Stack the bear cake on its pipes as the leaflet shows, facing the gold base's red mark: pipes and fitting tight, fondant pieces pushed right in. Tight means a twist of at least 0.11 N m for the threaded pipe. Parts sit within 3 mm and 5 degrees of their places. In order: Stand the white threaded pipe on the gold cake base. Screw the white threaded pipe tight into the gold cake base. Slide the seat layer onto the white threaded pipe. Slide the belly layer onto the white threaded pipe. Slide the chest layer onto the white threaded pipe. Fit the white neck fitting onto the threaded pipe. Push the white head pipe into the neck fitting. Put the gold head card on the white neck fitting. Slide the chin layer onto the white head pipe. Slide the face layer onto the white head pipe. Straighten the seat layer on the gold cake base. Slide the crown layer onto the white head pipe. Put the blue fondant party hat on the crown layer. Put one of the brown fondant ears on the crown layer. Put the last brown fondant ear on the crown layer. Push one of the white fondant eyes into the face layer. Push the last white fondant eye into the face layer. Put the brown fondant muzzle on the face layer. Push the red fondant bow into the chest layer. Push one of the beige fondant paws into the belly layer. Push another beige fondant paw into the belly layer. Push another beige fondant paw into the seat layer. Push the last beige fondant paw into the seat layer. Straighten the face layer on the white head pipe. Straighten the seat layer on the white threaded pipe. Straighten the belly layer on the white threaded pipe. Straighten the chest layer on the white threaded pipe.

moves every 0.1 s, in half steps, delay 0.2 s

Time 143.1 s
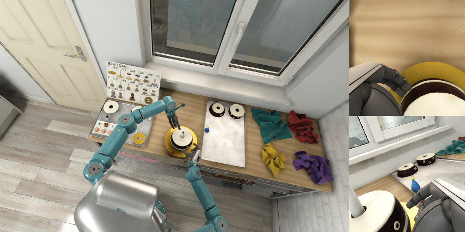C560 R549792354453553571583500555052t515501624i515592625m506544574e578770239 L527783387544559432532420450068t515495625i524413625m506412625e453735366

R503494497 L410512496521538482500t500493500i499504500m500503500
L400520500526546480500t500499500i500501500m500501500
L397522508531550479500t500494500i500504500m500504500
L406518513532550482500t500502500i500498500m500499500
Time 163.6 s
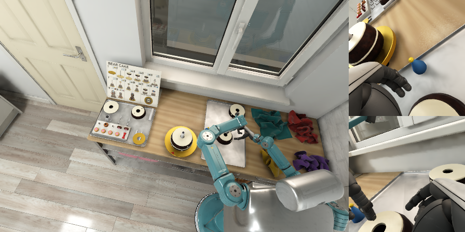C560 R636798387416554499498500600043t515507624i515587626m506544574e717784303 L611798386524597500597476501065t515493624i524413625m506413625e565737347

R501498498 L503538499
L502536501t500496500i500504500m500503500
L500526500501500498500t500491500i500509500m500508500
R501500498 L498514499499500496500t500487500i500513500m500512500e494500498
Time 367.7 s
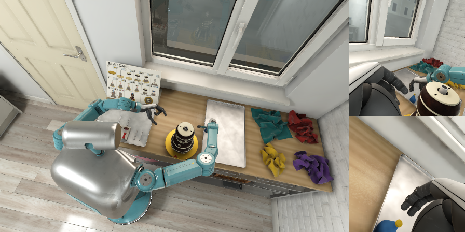C560 R589801398500600501542499591050t515515624i524579625m506579625e559729311 L499738378563557448434505425044t515493624i515413626m506456574e397757404

R498536499498500499500
R500524500
R502514501
hold
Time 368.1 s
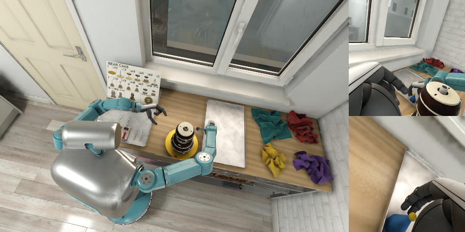C560 R588809398500600500542500591050t515515624i524579625m506579625e559732313 L499738378563557448434505425044t515493624i515413626m506456574e397757404

hold
Rt500503500i500497500m500498500
Rt500505500i500495500m500495500
Rt500505500i500495500
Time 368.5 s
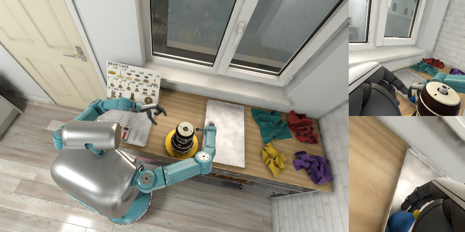C560 R588811398500600500542500591049t515515624i524579625m506579625e558733313 L499738378563557448434505425044t515493624i515413626m506456574e397757404

Rt500504500i500495500m500496500
Rt500504500i500495500m500496500
Rt500504500i500495500m500496500
Rt500504500i500495500m500496500
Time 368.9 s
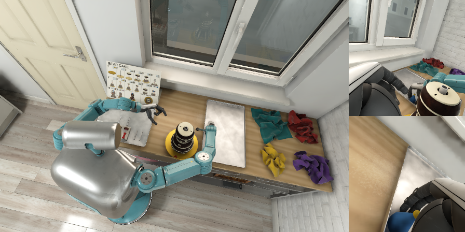C560 R588811398500600500542500591039t515520624i524573625m506574625e558733313 L499738378563557448434505425044t515493624i515413626m506456574e397757404

Rt500504500i500495500m500496500
Rt500504500i500495500m500496500
Rt500499500i500500499m500496500
Ri500501500m500496501
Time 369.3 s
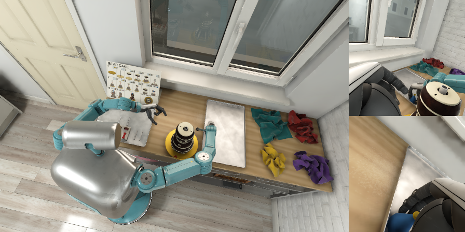C560 R588811398500600500542500591030t515524625i524568626m506568625e558733313 L499738378563557448434505425044t515493624i515413626m506456574e397757404

Rm500496501
Rm500495500
Rt500505499i500498499m500499499
Rt500507499
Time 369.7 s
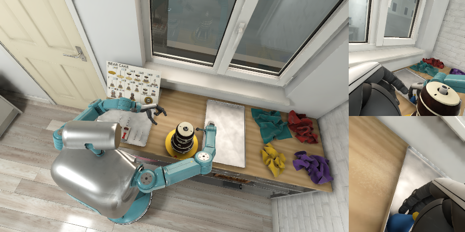C560 R588811398500600500542500591030t515522625i524569626m506565626e558733313 L499738378563557448434505425044t515493624i515413626m506456574e397757404

Rt500508499i500497499m500500499
Rt500505499m500498499
Rm500497499
hold
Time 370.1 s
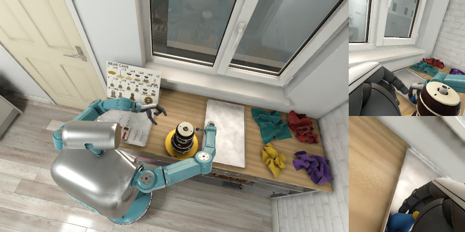C560 R588811398500600500542500591027t515525624i524568625m506566625e558733313 L499738378563557448434505425044t515493624i515413626m506456574e397757404

hold
R500494500
R500486500
R500472500
R498456499
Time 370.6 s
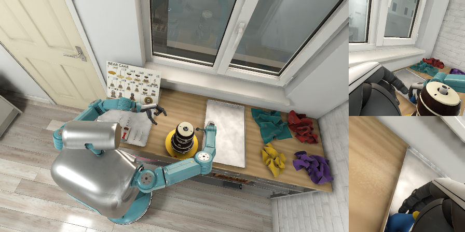C560 R588810398500600500542500591027t515524624i524567625m506565625e559732313 L499738378563557448434505425044t515493624i515413626m506456574e397757404

R494430498e507460479
R487408495e508450471
R483390490e508448465
R477380487e505448462
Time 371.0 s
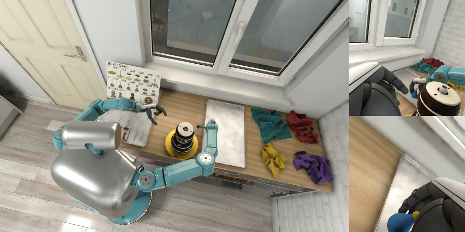C560 R587798398501600500542500591027t515524624i524567625m506565625e560728310 L499738378563557448434505425044t515493624i515413626m506456574e397757404

R474378484e503450463
R470378483
R467374480499498502500
R461370478t500505500m500497499
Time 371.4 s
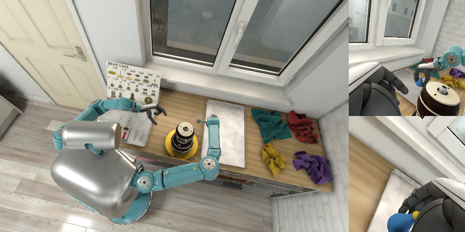C560 R583773395501600500542500591027t515524624i524567625m506565625e561717302 L499738378563557448434505425044t515493624i515413626m506456574e397757404

R456372474e493456478
R453378472e490456480
R449384471498498499500e489458483
R444392467e488462485
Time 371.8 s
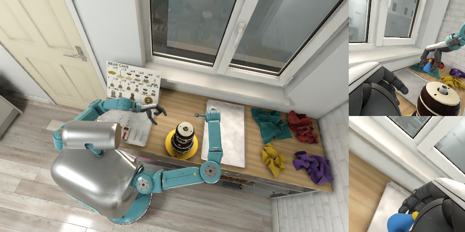C560 R574745389501600500541500591027t515525625i524567625m506565625e560708296 L499738378563557448434505425044t515493624i515413626m506456574e397757404

R433404461e489466483
R424424456500498500500e492474476
R416462451e496488469
R413502448e502506465
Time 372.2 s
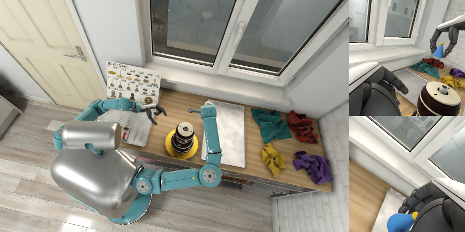C560 R561723382501600500541500591027t515525625i524567625m506565625e558700291 L499738379563557448434505425044t515493624i515413626m506456574e397757404

R422550451497498501500e506520464
R436580460
R456576474
R475554487
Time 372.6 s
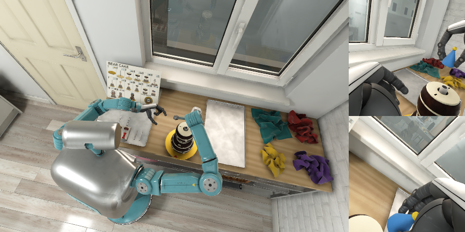C560 R544727371502600500539499592027t515525625i524567625m506565625e558701284 L499738378563557448434505425044t515493624i515413626m506456574e397757404

R489528496
R496510499
hold
hold
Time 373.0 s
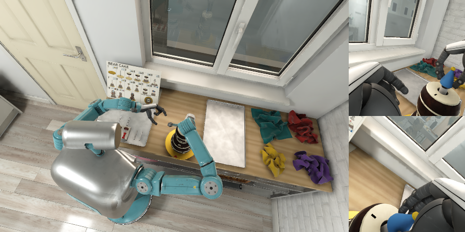C560 R539737368501600499539500592027t515525625i524567625m506565625e559705281 L499738378563557448434505425044t515493624i515413626m506456574e397757404

R502502501
R502506501498500499500
R502510501
R502512501
R502512501499500502500
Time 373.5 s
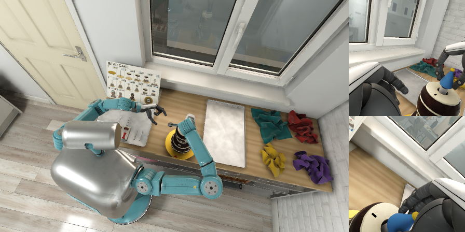C560 R539738368501600499539501592027t515525625i524567625m506565625e560706281 L499738378563557448434505425044t515493624i515413626m506456574e397757404

R500512500
R500512500
R500512500
R500510500
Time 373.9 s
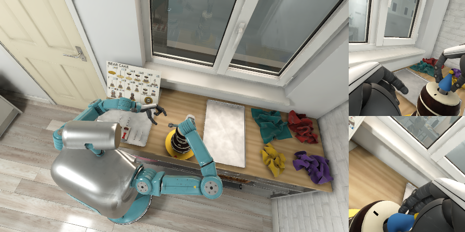C560 R539740368501600498539501592027t515525625i524567625m506565625e560707281 L499738378563557448434505425044t515493624i515413626m506456574e397757404

R500510500
R500510500
R500508500
hold
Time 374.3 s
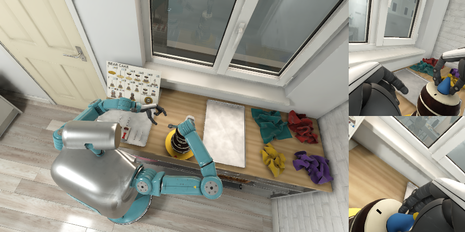C560 R539743368501600498539501592027t515525625i524567625m506565625e560708281 L499738378563557448434505425044t515493624i515413626m506456574e397757404

hold
Rt501502499i500499500m500499500
Rt500501500i500499500m500499500
Rt500499500i500501500m500501500
Rt500499500i500502500m500502500
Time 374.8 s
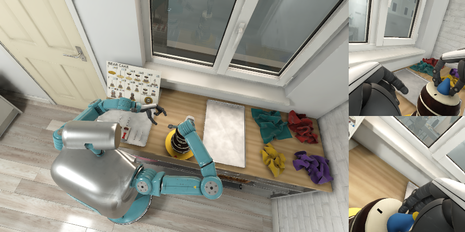C560 R539743368501600498539501592028t515524625i524568625m506565625e560708281 L499738378563557448434505425044t515493624i515413626m506456574e397757404

Rt500498500i500503500m500503500
Rt500497500i500503500m500503500
Rt500493500i500508500m500510500
Ri500508500m500510500
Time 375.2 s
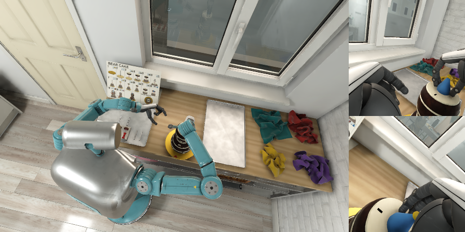C560 R539743368501600498539501592032t515522625i524570625m506567625e560708281 L499738378563557448434505425044t515493624i515413626m506456574e397757404

Ri500505500
hold
hold
Rt500500499i499500500
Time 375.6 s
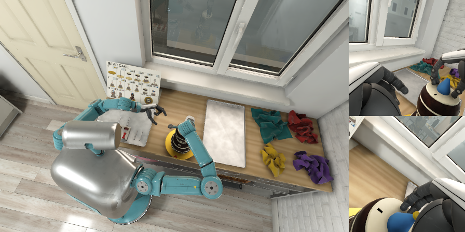C560 R539743368501600498539501592047t515516625i524577625m506577625e560708281 L499738378563557448434505425044t515493624i515413626m506456574e397757404

R500494500
R500484500
R499470502
R499456502
R500454500
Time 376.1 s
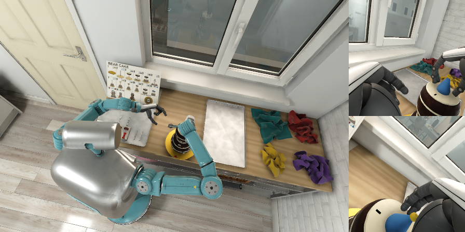C560 R539741368500600498539501592047t515516624i523578625m506578625e560707281 L499738378563557448434505425044t515493624i515413626m506456574e397757404

R500464500
R500478500
hold
hold
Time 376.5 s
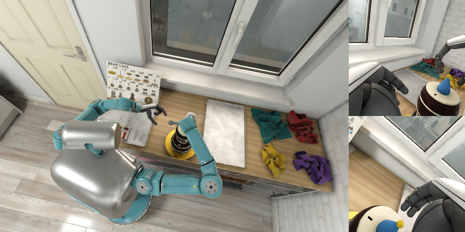C560 R539732368500600498539501592047t515516624i523578625m506578625e559704282 L499738378563557448434505425044t515493624i515413626m506456574e397757404

hold
Rt500499501i500502501m500499500
Rt500494502i499509502m499490495
Rt500484501i496518501m499474480
Rt500477499i494523498m500468460
Rt500479497i493518496m500479461
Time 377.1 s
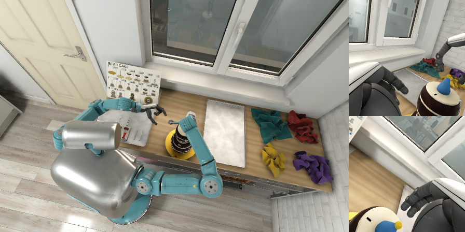C560 R539732368501600498539501592051t515512625i523584627m506571622e559704282 L499738378563557448434505425044t515493624i515413626m506456574e397757404

Ri495510497m501491474
Rm501499488
Rm500500493
Rm500500496
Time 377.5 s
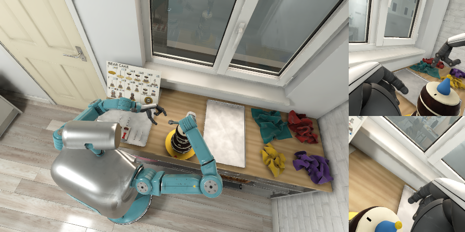C560 R539732368501600498539501592070t515490623i516604624m506544581e559704282 L499738378563557448434505425044t515493624i515413626m506456574e397757404

R497502503t500509502i500490502e497492501 L497498501
R486508514499498496500t500515502i500485502e495484513 L483490505502502501500
R470516530498496493500t500516501i500483501e492474535 L460482511504506501500
R447530553496494488500t500512500i500488500 L429472521504508501500
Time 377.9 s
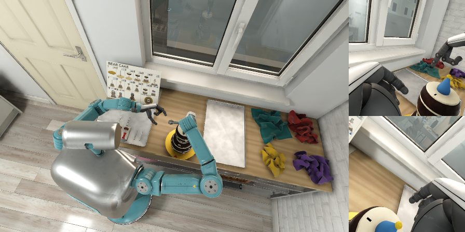C560 R539732369501600498539501592065t515492624i515600625m506543575e559702283 L498737379563557448434505425044t515493624i515413626m506456574e396756405

R430544571495494483500t500510500i500488500 L403468529506512502500
R422556576494492481500t500512500i500487500 L384474533508514503500
R422562576496492482500t500513500i500488500e454466617 L377484535509516503500
R422568574496492482500t500510500i500489500 L373494535509516503500
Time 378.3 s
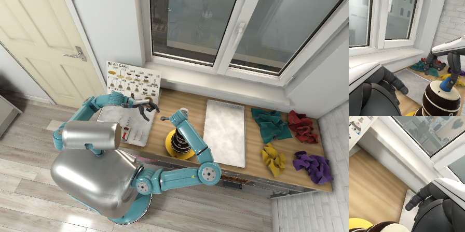C560 R529738379509599496536501593042t515507624i515584625m506543575e556696296 L485732382560559446430506429044t515494624i515413626m506456575e385754408

R422572574496492482500t500509500i500495500 L371504535509516503500
R422576574496492482500t500498500i500498500 L375514534509516503500
R425580573496492482500t500502499i500495499m500500498e418518615 L382522534508516503500
R429580568497492484500t501502500i500498500m500501500e417528602 L389528531508516503500
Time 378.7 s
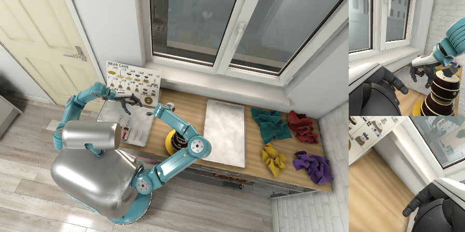C560 R513753395524597492530500595022t515520625i515571625m506543574e544691323 L458731390553564445423510438044t515494624i515413626m506456575e359753406

R432580567497492484500i500498500m500501500e414540592 L394534530508514503500
R434582566497492484500t500505500i500497500m500500498e416562587 L391544531507514505500
R435586564497492484500t500501500i500499500m500500501 L389554532507514505500
R440586561497494484500t500501500i500501500e420590563 L389560531508514503500
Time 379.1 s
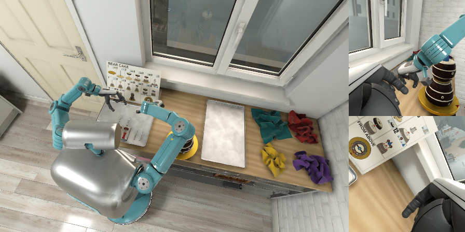C560 R497770410536593491525500597019t515522624i515569625m506544574e526698346 L433737396546568443416512447044t515494624i515413626m506456575e337755395

R447580553497494486500e432600548 L394566530508514503500
R463560538497496490500e454584528 L403572529507514505500
R481536523e476556513 L415570525507512505500
R494516511501498498500e492528504 L437556516506508502500
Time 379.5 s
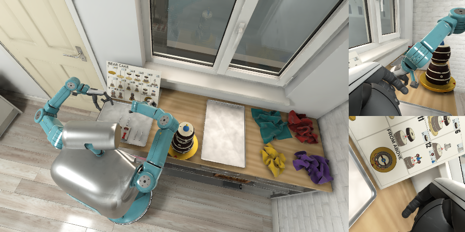C560 R483789424548587490520501598018t515524624i516569625m506544574e507720361 L407751404539573443411514457044t515494624i515413626m506456575e321757378

L462540512502506501500
L481522506
hold
hold
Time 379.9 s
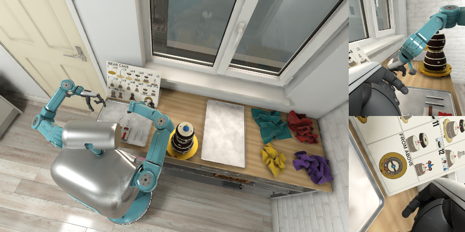C560 R481792426549587490519500598018t515524624i516569625m506544575e505724361 L396760407535575444409515462044t515494624i515413626m506456575e320760374

hold
B497502500
B491508500
B482516500
B473523500
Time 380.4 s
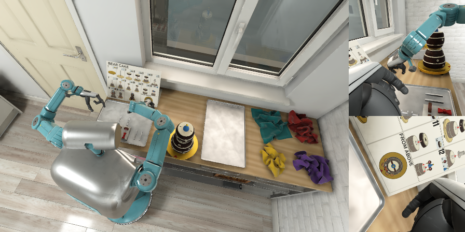C560 R481793426549587490519500598018t515524624i516569625m506544575e505724361 L395761407534575443408514463044t515494624i515413626m506456575e320761373

B465529500
B459534500
B455538500
B453540500
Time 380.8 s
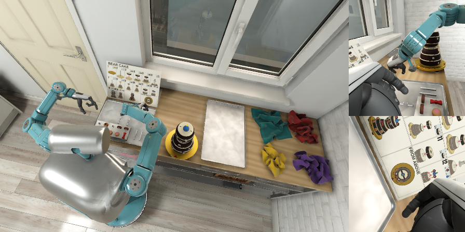C560 R468793419549587490519501598018t515524624i516569625m506544575e492724354 L381761400534575443408514463044t515494624i515413626m506456575e306760367

B452540500
B453539500
B456537500
B461533500
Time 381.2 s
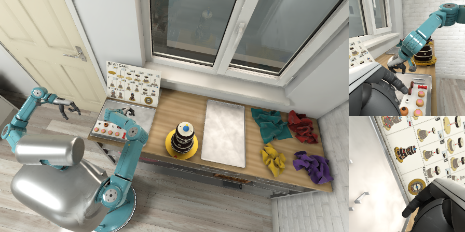C560 R443792407549587490519500598018t515524624i516569625m506544575e467724343 L356761389535575443408514463044t515494624i515413626m506456575e282760355

B467528500
B474522500
B482515500
B491507500
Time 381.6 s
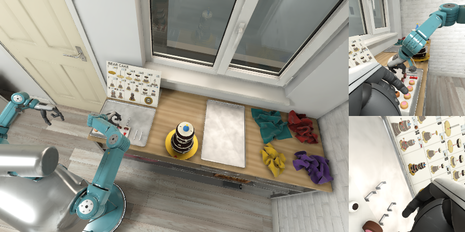C560 R420792396549587490519500598018t515524624i516569625m506544575e443724331 L333761377535575443408514463044t515494624i515413626m506456575e257761343

L504500501
hold
hold
hold
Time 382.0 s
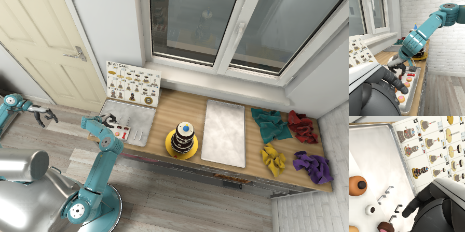C560 R416792394549587490519500598018t515524624i516569625m506544575e440724329 L329761375535575443408514463044t515494624i515413626m506456575e255761342

hold
hold
hold
Re511532498
Re521562495
